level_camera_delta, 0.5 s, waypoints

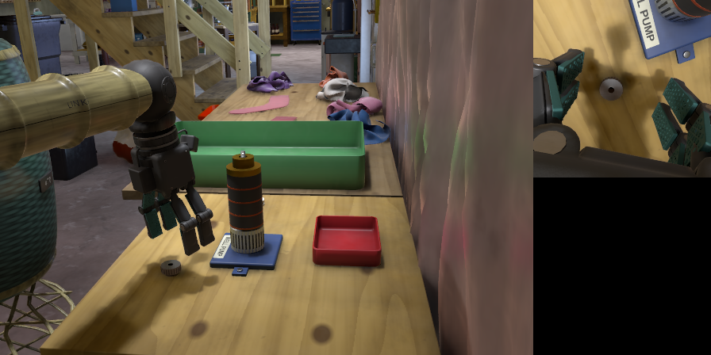R -149 353 772, 11 99 8, 71 -2 -71, 85. Base. Camera 418, -1 33 95, 100 4 0

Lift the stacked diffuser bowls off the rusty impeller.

R524478511516505481500 B500500500
